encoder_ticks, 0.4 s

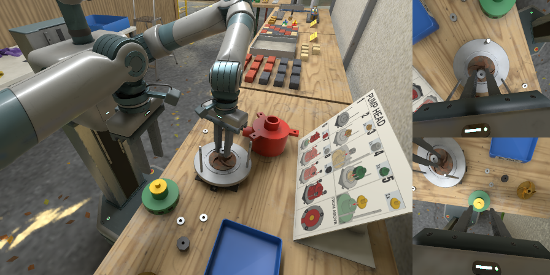R joints 110 46 -84 124 -67 98 -106, 458 -202 198, 0 0 -100, 12 -99 0, 50. L joints 113 14 -110 98 111 -74 155, 568 -2 101, 0 0 -100, -98 21 0, 24. Torso joints 631. Base. Camera 753 -444 586, -36 65 -67, 88 47 -2
3295,2572,1092,3463,1282,3165,841,50,3337,2205,799,3166,3313,1208,3814,24,631,0,0,2048

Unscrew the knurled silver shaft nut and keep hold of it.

3295,2572,1092,3464,1282,3165,842,50,3311,2212,835,3165,3289,1175,3526,37,631,0,0,2048
